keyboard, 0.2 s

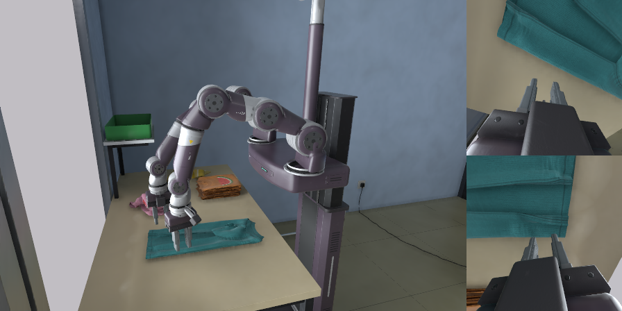R -284 579 996, 1 100 0, -92 1 -38, 30. L -169 570 818, 0 100 1, 86 0 51, 30. Base. Camera 639, 0 30 95, 100 0 0

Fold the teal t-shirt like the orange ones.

R> a6 f1 s4 k1 e2 z3 L> a26 f3 s2 i1 e4 j1 z3
